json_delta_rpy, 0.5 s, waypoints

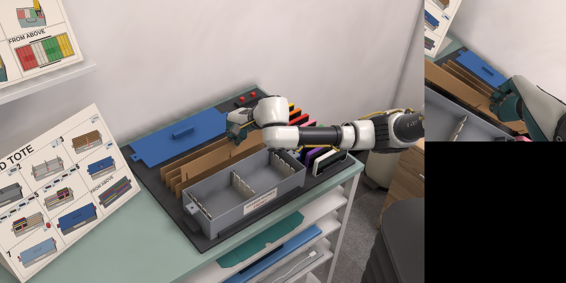R 418 -512 170, 6 -10 -99, 55 -83 12, 0, tips 15 42 123, 24 53 126, 7 53 125, -10 42 56, -22 42 51. Base. Camera 508 535 1106, -1 -75 -67, -100 3 -1

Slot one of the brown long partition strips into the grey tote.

{"arm": {"position": {"x": -68.4, "y": 103.2, "z": -10.7}, "rotation": {"roll": 0.5, "pitch": 0.4, "yaw": 0.0}, "thumb": {"thumb_x": 6.5, "thumb_y": 39.6, "thumb_z": -24.8}, "index": {"index_x": -5.5, "index_y": -22.2, "index_z": -12.2}, "middle": {"middle_x": -2.6, "middle_y": -19.6, "middle_z": -12.2}, "ring": {"ring_x": -0.2, "ring_y": 0.3, "ring_z": -0.3}, "little": {"little_x": 0.7, "little_y": -0.9, "little_z": 0.6}}, "base": {"forward": 0.1, "left": 0.1, "turn_left": 0.0}}
